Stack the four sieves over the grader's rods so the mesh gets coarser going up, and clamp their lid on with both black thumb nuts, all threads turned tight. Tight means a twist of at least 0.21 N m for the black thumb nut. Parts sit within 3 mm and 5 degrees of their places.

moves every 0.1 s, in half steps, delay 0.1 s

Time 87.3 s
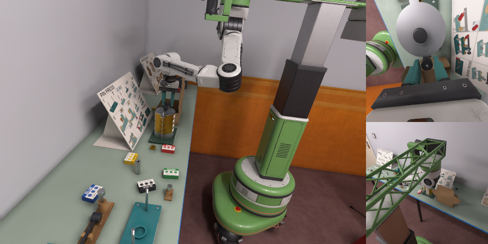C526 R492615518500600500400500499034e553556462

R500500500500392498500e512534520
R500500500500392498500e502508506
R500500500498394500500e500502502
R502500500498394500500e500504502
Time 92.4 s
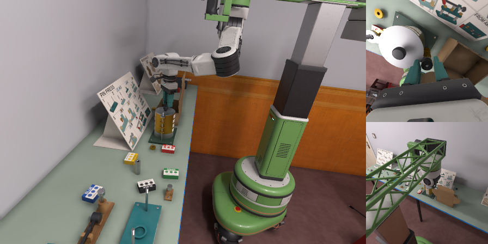C526 R492615518500600501438500579034e546541457

R500500502500396500500
R500500500500396500500
R500500500498396500500e526560524
R500500500498396500500
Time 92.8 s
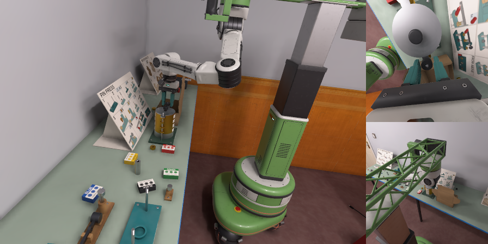C526 R492615518500600500401500513034e551551460

R500500502500396500500
R500500500500396500500e514540522
R502500500500396500500e504518512
R500498500500396500500e500506504
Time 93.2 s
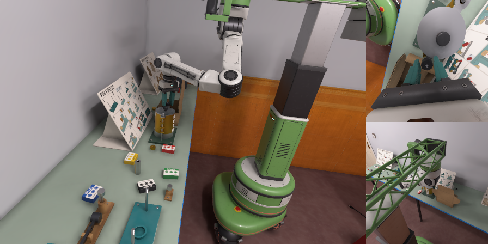C526 R492615518500600500421500439034e556563466

R500498500500396498500e500504502
R500500500500396498500e500506504
R500500500500394500500e500504504
R500500500498398500466e498496498
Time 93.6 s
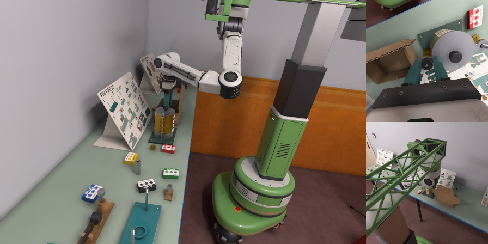C526 R492615518500600500487500401034e556565466

R500500502500412500500e500500500
R500500502500428500500e498494496
R502500500500458500500
hold
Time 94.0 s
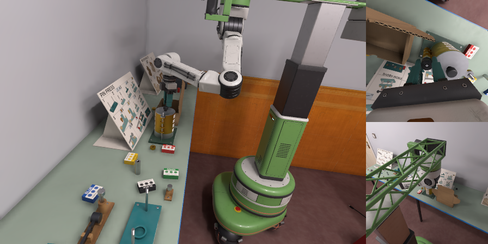C526 R492615518500600500545500411027e556564466

R500498500500498500500
hold
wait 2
R500498500500530500500e490478486
R500498500500560500500
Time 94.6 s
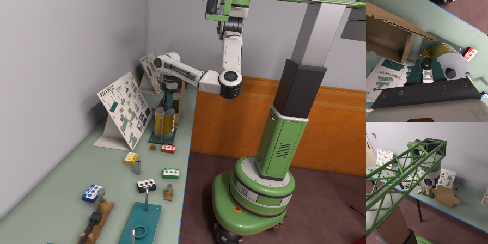C526 R492615518500600500548500412026e556564466

R500498500500582500500
R500498500500596500500
R500498500500604500500
R500498500500606500500
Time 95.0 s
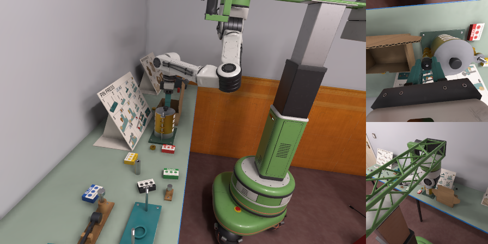C526 R492615518500600500493500400026e552555461

R500498500500604500500
R502498500500604500500e472442484
R502498500500606500500
R502498500500606500500
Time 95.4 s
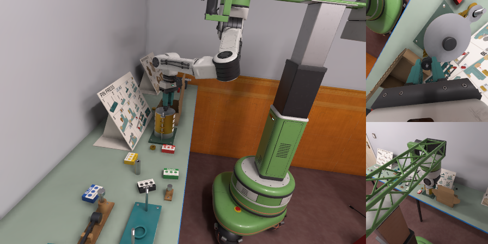C526 R492615518500600500424500435026e547543457

R500498500500604500500
R500498500500604500500
R500498500500604500500
R500498500500606500500e490484500
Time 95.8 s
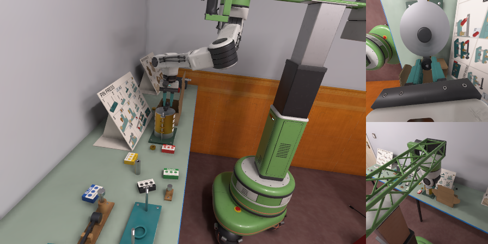C526 R492615518500600500400500507025e541532456

R500498500500606500500e498496500
R500498500500604500500e500500500
R500498500500604500500e496492500
R500498500500604500500e500500500
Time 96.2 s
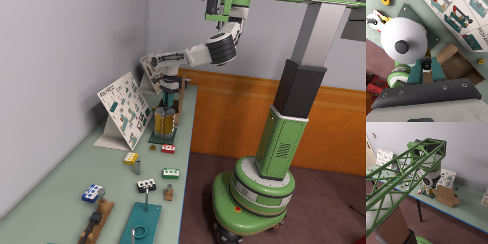C526 R492615518500600500435500576025e539530456

R500498500500606500500e504506500
R500498500502604500510e502500500
R500498500502590500509e496490500
R500498500500570500500e498492498
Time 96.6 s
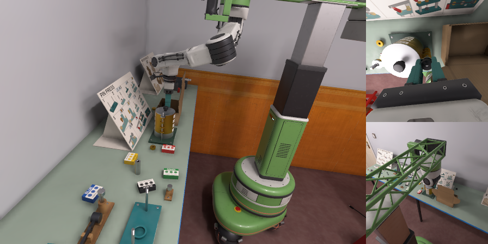C526 R492615518500600500507500600025e539530456

R500498500500540500500
R500498500500514500500
hold
hold
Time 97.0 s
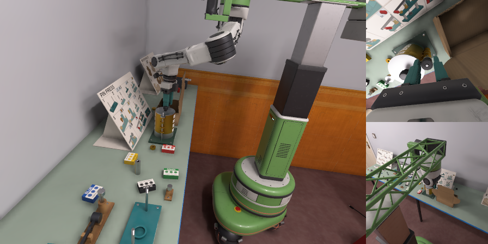C526 R492615518500600500540500592034e538528456

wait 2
R500498500500472500500
R500498500500442500500
R502500500500418500500
R500500502500402500500
